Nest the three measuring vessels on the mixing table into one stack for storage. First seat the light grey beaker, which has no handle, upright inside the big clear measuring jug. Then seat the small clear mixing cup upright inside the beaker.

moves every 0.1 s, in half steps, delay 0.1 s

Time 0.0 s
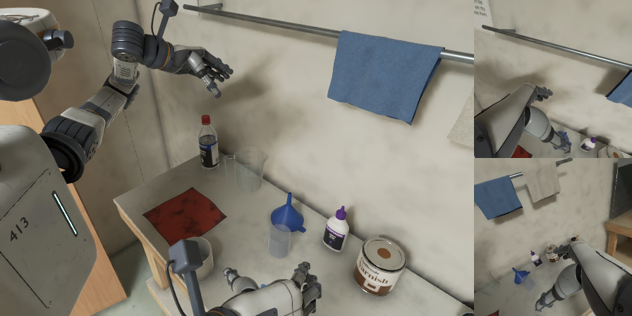C536 R507597314503559581600496499096t515488623i521606624m504606625r487607622l472604602e445614237 L487560415574567490482506402096t515512623i521394624m504394625r487393622l472396602e416574437

hold
R500496500 L500496500
R500484500e500484500 L500484500e500484500
R500468500e500466500 L500468500e500468500
R500454500e503456500 L500454500e500456500
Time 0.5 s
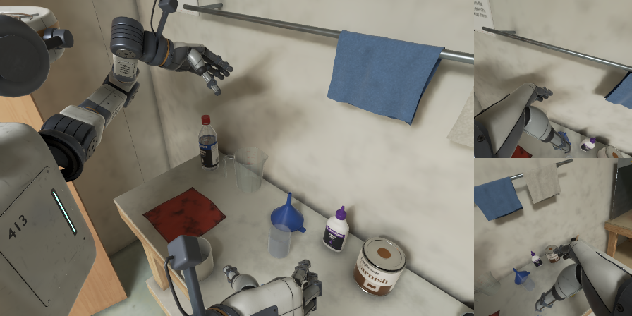C536 R507594314503559581600496499096t515488623i521606624m504606625r487607622l472604602e445612237 L487557415574567490482506402096t515512623i521394624m504394625r487393622l472396602e416572437

R500450500e506456501 L500450500e503452500
R500452500e504456499 L500452500e503454500
R500460500e500458500 L500460500e500460500
R500462500e497460500 L500462500e500462500
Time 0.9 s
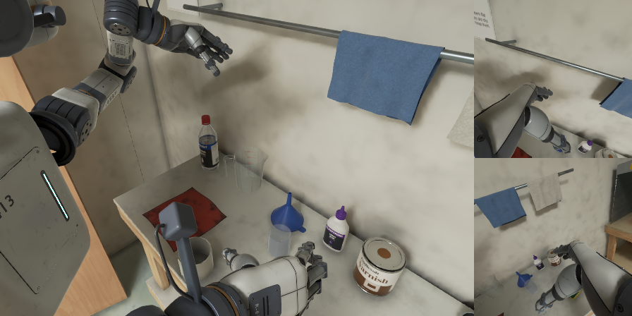C536 R507583314503559581600496499096t515488623i521606624m504606625r487607622l472604602e446602237 L487547415574567490482506402096t515512623i521394624m504394625r487393622l472396602e416562437

R500458500e500458500 L500458500e500458500
R500462500e500460500 L500460500e498460501
R500464500e497462500 L500464500e498462501
R500472500e493466500 L500472500e496470501
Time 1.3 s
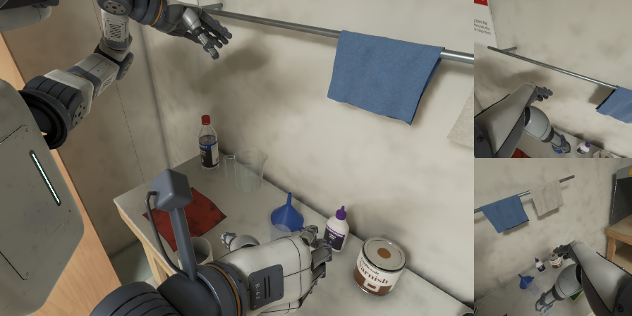C536 R507574314503559581600496499096t515488623i521606624m504606625r487607622l472604602e446593237 L487538415574567490482506402096t515512623i521394624m504394625r487393622l472396602e416553437

R500486500e493480500 L500486500e496484501
hold
hold
hold
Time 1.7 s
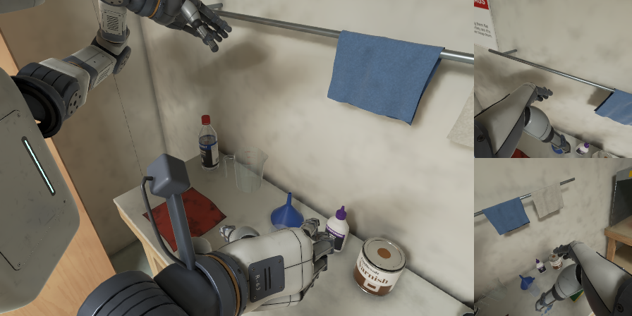C536 R507572314503559581600496499096t515488623i521606624m504606625r487607622l472604602e445589237 L487535415574567490482506402096t515512623i521394624m504394625r487393622l472396602e416549437

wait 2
Lt500502499i500497498m500499499
Lt500509496i500489495m500493497r500497498l500499499
Lt500517490i500481488m500485491r500489494l499493495
Lt498519487i500479486m500483489r500485491l499489492
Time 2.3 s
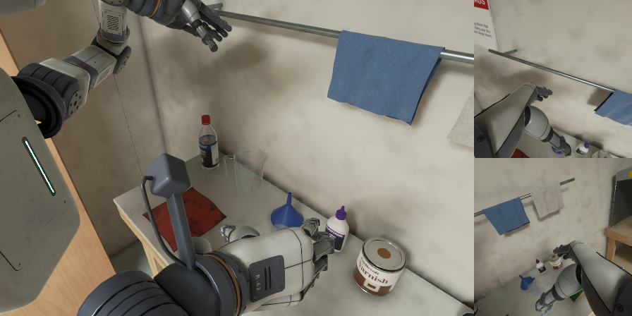C536 R507572314503559581600496499096t515488623i521606624m504606625r487607622l472604602e445589237 L487535415574567490482506402096t515517621i521390622m504390623r487392621l472396602e416549437

Lt499515488m500484487r500484489l498481484
Lt499509492i500492492m500489491l499486487
Lt500504496r500494494l499492492
Lr500494495l499496495
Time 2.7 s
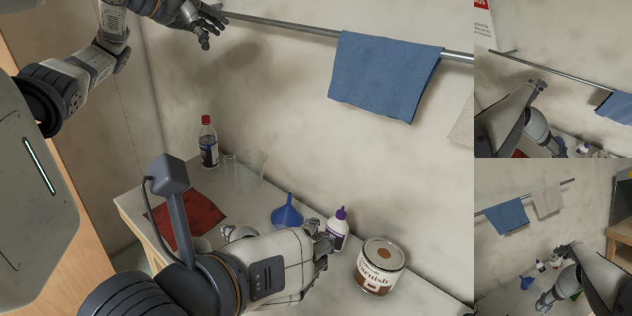C536 R507572314503559581600496499096t515488623i521606624m504606625r487607622l472604602e445589237 L487535415574567490482506402096t514536607i521372609m504371609r487374609l471379588e416549437

Lt501500499l499496496
hold
L504504499500502500500r500499499
L510508500500504500500
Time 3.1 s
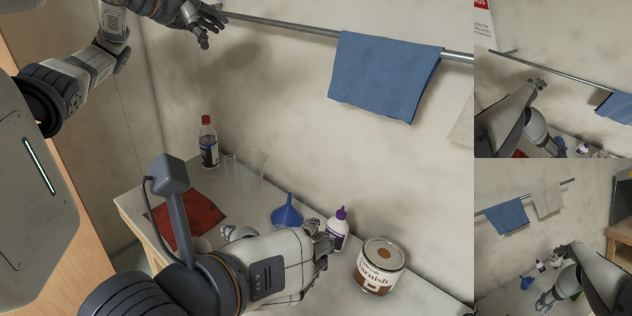C536 R507572314503559581600496499096t515488623i521606624m504606625r487607622l472604602e445589237 L487535415574567490482506402096t515536606i521370607m504370609r487369605l469376584e416549437

L516512501498506501500
L522516499497510500500
L526520498497512500500e500522497
L532526496497514500500e500526497
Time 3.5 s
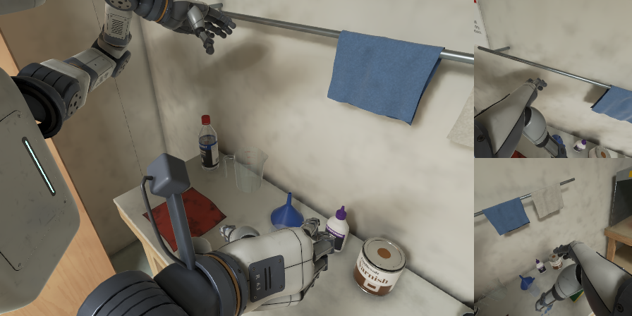C536 R507572314503559581600496499096t515488623i521606624m504606625r487607622l472604602e445589237 L491538415573567485476504403096t515536606i521370607m504370609r487369605l469375583e415551437

L535530494497516500500e496526498
L540536490497520500500e498532497
L542538486498522497500e502540493
L546542481496524495500e501542492
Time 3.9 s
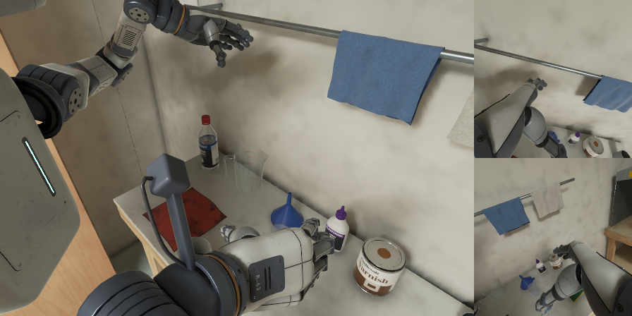C536 R507572314503559580600496499096t515488623i521606624m504606625r487607622l472604602e445589237 L499545413570566473463502407096t515536606i521370607m504370609r487369605l469375583e415557436

L548546474497524492500e500542490
L549550466497526492500e504544489
L548552457497530490500e506546485
L548552447498532487500e509552481
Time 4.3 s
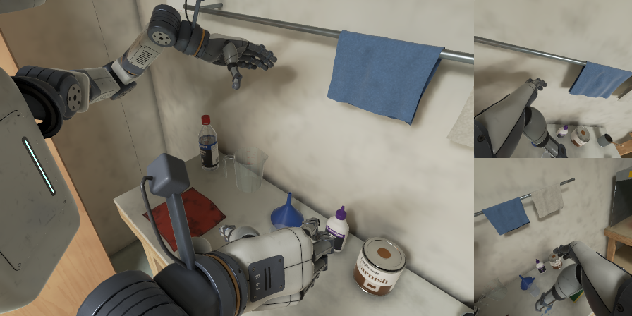C536 R507572314503559580600496499096t515488623i521606624m504606625r487607622l472604602e445589237 L510556406566562458445503417096t515536606i521370607m504370609r487369605l469375583e416565434

L543558441499532488500e512550479
L533600451505524496500e499562471
L511662477514508509500e475576459
L481696494521498522500e452576451
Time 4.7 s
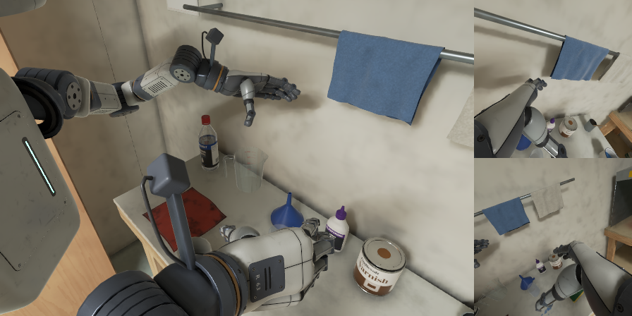C536 R507572314503559580600496499096t515488623i521606624m504606625r487607622l472604602e445589237 L518574395559561447430507429096t515536606i521370607m504370609r487369605l469375583e417577430

L452702496525496527500e436568448
L432684486526498525500e431556447
L417668475526502528500e428544444
L409648468525506527500e430532442
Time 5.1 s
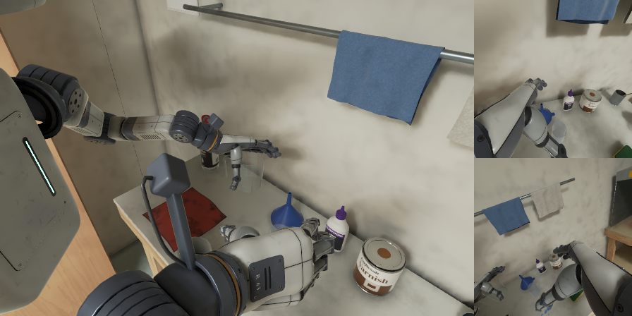C536 R507572314503559581600496499096t515488623i521606624m504606625r487607622l472604602e445589237 L506618393547579461430507429096t515536606i521370607m504370609r487369605l469375583e404592418

L405628463522508523500e431522444
L405610459521510522500e435514446
L409588458518510521500e440506450
L416570457516510518500e448500454
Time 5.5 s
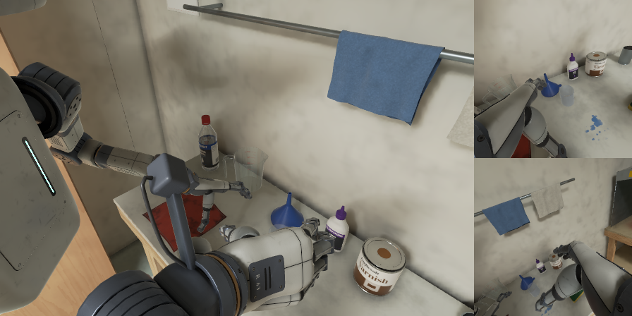C536 R507572314503559581600496499096t515488623i521606624m504606625r487607622l472604602e445589237 L485645385529592473424505435096t515536606i521370607m504370609r487369605l469375583e388597406

L426554460514510515500e453496460
L435542463510510513500e461494464
L446532468507510510500
L459522475506506508500
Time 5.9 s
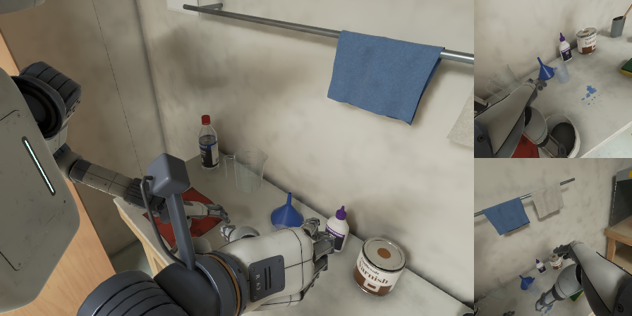C536 R507572314503559581600496499096t515488623i521606624m504606625r487607622l472604602e445589237 L469657377518596480419503441096t515536606i521370607m504370609r487369605l469375583e378597396

L474512485504504505500
L487506492502502503500
hold
hold
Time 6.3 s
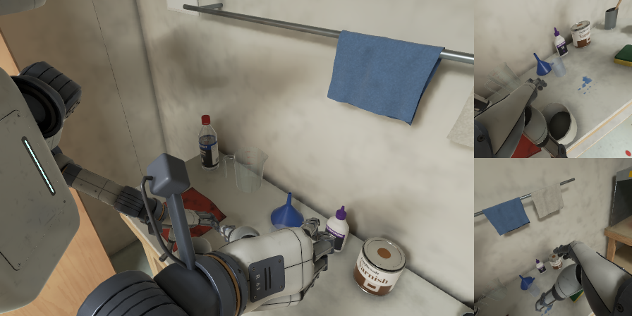C536 R507572314503559581600496499096t515488623i521606624m504606625r487607622l472604602e445589237 L464659374514597483418502443096t515536606i521370607m504370609r487369605l469375583e374596393

hold
hold
L500508510t500495505i500509507m500509507r500509507l502506507
L497516520t500489510i500510509m500510508r500510508l502507508
L495524524t500493507i500503502m500502501r500506505l501504505
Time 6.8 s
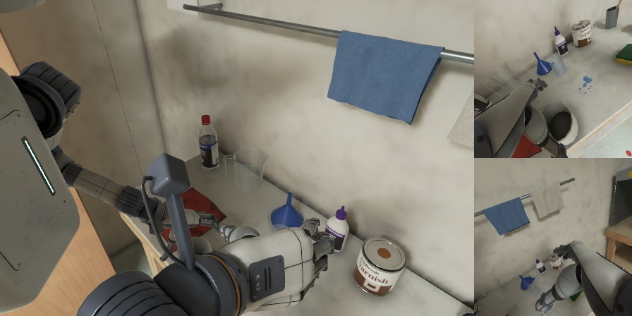C536 R507572314503559581600496499096t515488623i521606624m504606625r487607622l472604602e445589237 L464660375514597483418502443096t515534609i521374611m504374612r487373608l470378587e374596393

L497528522t500501500i500503503m500504503r500503503
L500532513t500501499i500504502m500504503r500503503l501503503
L500532503t500499500i500505504m500505504r500504503l501504504
L499528498t500496502m500503502
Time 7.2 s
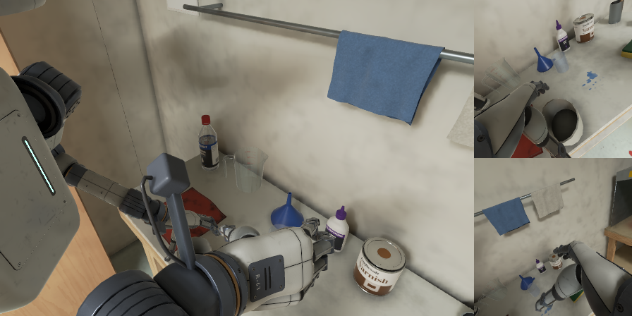C536 R507572314503559581600496499096t515488623i521606624m504606625r487607622l472604602e445589237 L463667379514597482418502443096t515530613i521380615m504380617r487379613l471382591e375596394

L500522500t500497502
L500512500t500497502
L500504500t500495503i500505502m500502501
Lt501485506i500510504m500505502
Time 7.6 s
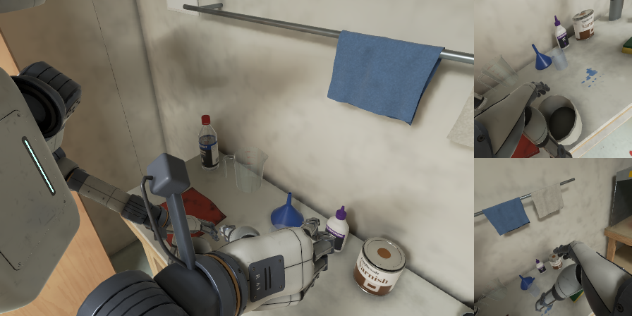C536 R507572314503559581600496499096t515488623i521606624m504606625r487607622l472604602e445589237 L463671379514597482418502443096t515525615i521382617m504382618r487381615l472384594e376597392

Lt500499500i500499500m500499500
Lt500504498m500498499
Li500494497
Lt500501500i500506503m500505503r500505503l500505504
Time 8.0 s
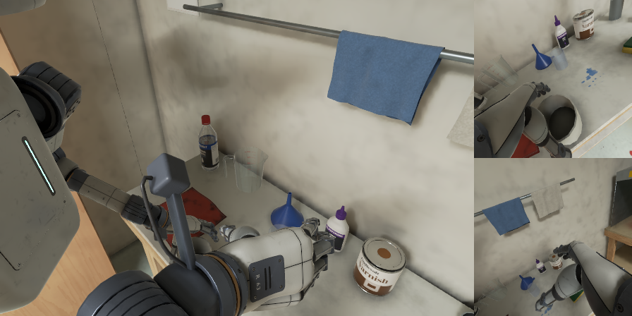C536 R507572314503559581600496499096t515488623i521606624m504606625r487607622l472604602e445589237 L463671379514597483418502443096t515522617i521383618m504382618r487381615l472384594e376597392

Lt500496503i500506504m500505504
Li500505503r500505503l500505504
Lt500496502i500505503m500505503r500505503l500505504
Li500506503m500506503r500504503l500505504
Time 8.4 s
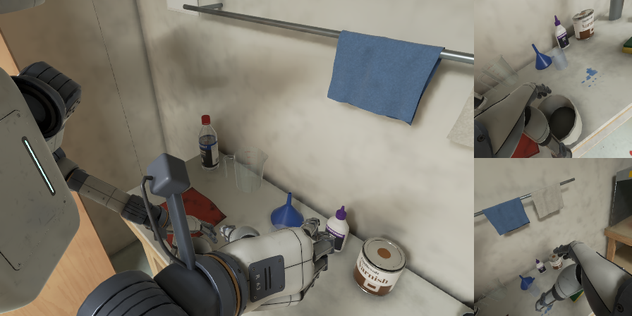C536 R507572314503559581600496499096t515488623i521606624m504606625r487607622l472604602e445589237 L463671379514597483418502443096t515520619i521389621m504387622r487387618l472390598e376597392

Lt500498501m500506503r500505503
Lt500503499i500505502m500505502r500505502l500506504
Lt500504498i500504502m500505501r500506501
Lm500505500r500505501
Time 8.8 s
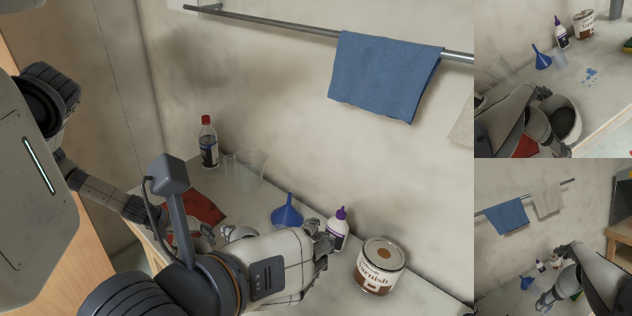C536 R507572314503559581600496499096t515488623i521606624m504606625r487607622l472604602e445589237 L463671379514597483418502443096t515519619i521395624m504394625r488393621l472396603e376597392

Lm500505500r500506500l500504502
Li500507500m500505500r500506500
Li500506500m500506500r500505500
Li500505500m500505500r500505500l500498499
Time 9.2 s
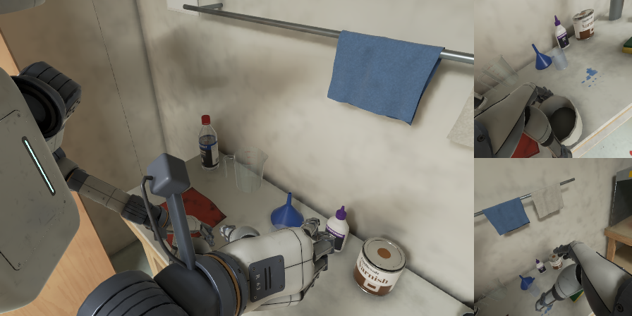C536 R507572314503559581600496499096t515488623i521606624m504606625r487607622l472604602e445589237 L463671379514597483418502443096t515522618i521401626m504400625r488401621l472401605e376597392

Li500505500m500505500r500505500l500497498
Li500506500m500505500r500505500
Lm500505500r500505500
Li500505500m500505500r500505500l500494497
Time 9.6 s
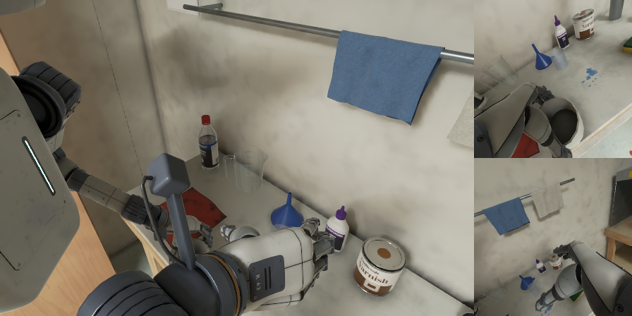C536 R507572314503559581600496499096t515488623i521606624m504606625r487607622l472604602e445589237 L463671379514597483418502443096t515522618i521408625m504407625r488406621l472399603e376597392

Li500506500m500505500r500505500
Li500506500m500505500r500505500
Li500501500m500505500r500505500
Lm500505500r500505500
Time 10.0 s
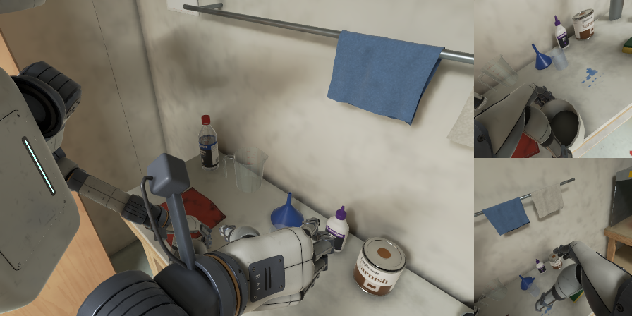C536 R507572314503559581600496499096t515488623i521606624m504606625r487607622l472604602e445589237 L463671379514597483418502443095t515522617i521412625m504413625r488413621l472393601e376597392

Lt500498501i500502500m499500500r500505500l500502501
Lt500487504i500508500m500502500l500503502
Lt500475507i500514500m500505500l500502501
L500498500t499468507i500518499m500509499r500504500
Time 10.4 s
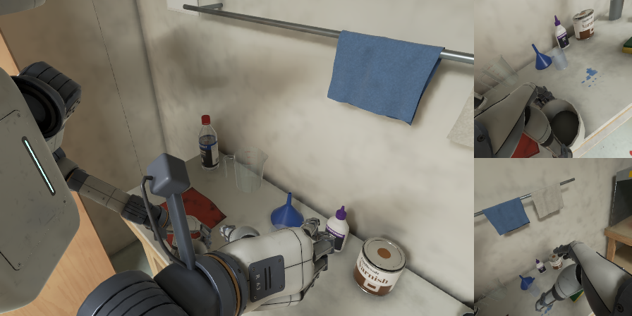C536 R507572314503559581600496499096t515488623i521606624m504606625r487607622l472604602e445589237 L463671379514597482418502443092t516520619i521413625m504413625r488415622l472395602e376597392

L501488502t497472505i500520498m500511498l500502501
L501474504i500522498m500512498l500503502
L506456511502496499500t496475503m501513498l500503502
L510440520500490500500t495476503
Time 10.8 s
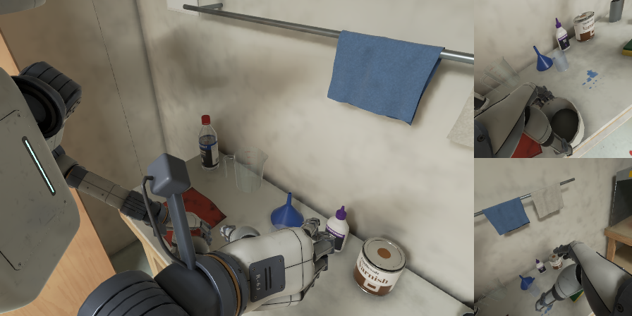C536 R507572314503559581600496499096t515488623i521606624m504606625r487607622l472604602e445589237 L463667380514598483418502443090t517516621i521410625m504411626r487414622l472400605e375596393

L517428537500482500500e501490524
L525424554500476500500t495476503m500514498l500502501e509496526
L530430565500472500500e518502521
L534438569500468500500e527510517
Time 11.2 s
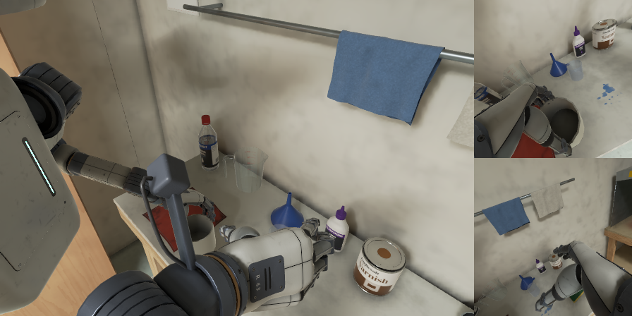C536 R507572314503559581600496499096t515488623i521606624m504606625r487607622l472604602e445589237 L467651389516597485427502431090t516516621i522410625m505411626r487414622l472403606e375594398

L536446575500466500500t495477503r502506500l500502501e536516515
L537454577500466500500e544520512
L537460577502466499500e551522512
L537464580503464500500e557522513
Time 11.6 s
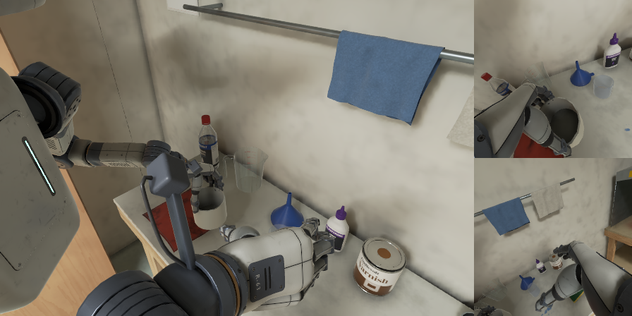C536 R507572314503559581600496499096t515488623i521606624m504606625r487607622l472604602e445589237 L475640406520597489447501415090t515516621i522410625m505411626r487414622l472405607e383597401

L537468580501464502500t496478503i498523498l500502501e562520514
L538472579500466500500e565516514
L537476577502466499500e566512516
L538476581502464499500l500502501e571506515
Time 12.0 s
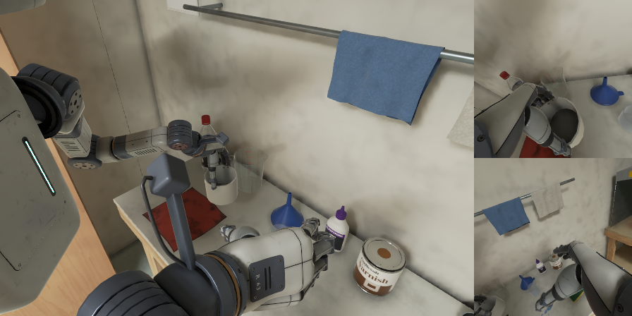C536 R507572314503559581600496499096t515488623i521606624m504606625r487607622l472604602e445589237 L484633424522597495472501404090t515516621i521410625m505411626r487414622l472407608e396601404

L539478583501466502500e574500515
L539482583501466502500e575494517
L540484587502466499500t496479502l500502501e576488518
L543486588502468499500e576480518
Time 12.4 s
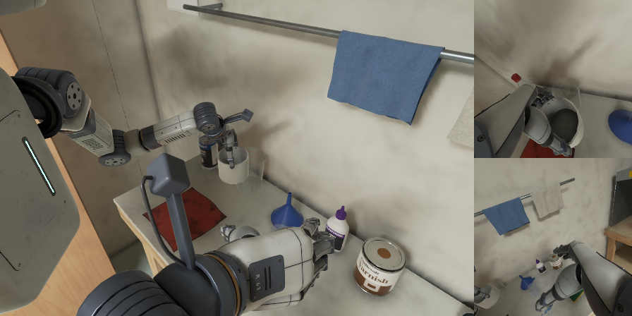C536 R507572314503559581600496499096t515488623i521606624m504606625r487607622l472604602e445589237 L492628443522597501499501400090t515516621i521411625m505411626r487414622l472409609e413601408

L543490588503470500500e579474519
L541492589503470500500e579468516
L537496580502476499500e571466512
L532500566502484499500t496481502i499524498l501501500e559466509
